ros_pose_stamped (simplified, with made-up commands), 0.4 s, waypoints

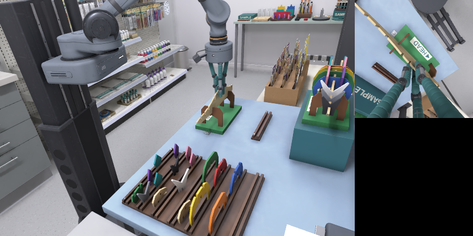R 549 151 925, 2 2 -100, -97 24 -1, 11. Base. Camera 696 -759 1342, -31 81 -49, 95 30 -9
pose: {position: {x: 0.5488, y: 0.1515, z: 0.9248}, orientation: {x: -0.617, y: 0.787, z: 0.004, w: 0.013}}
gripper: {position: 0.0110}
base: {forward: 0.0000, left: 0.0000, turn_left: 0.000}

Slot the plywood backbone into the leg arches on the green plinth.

pose: {position: {x: 0.5476, y: 0.1475, z: 0.9233}, orientation: {x: -0.617, y: 0.787, z: 0.006, w: 0.014}}
gripper: {position: 0.0003}
base: {forward: 0.0000, left: 0.0001, turn_left: 0.000}
